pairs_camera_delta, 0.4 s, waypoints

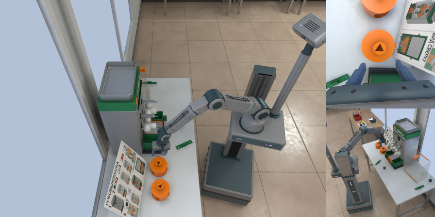R -26 300 1562, -14 67 73, -97 4 -22, 72. Base. Camera 1547, -1 -65 -76

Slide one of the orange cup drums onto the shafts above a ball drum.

position x=-7 y=+30 z=-9 rotation rx=+1.8 ry=+4.3 rz=-8.4 | base forward=+0 left=+0 turn_left=+0.0
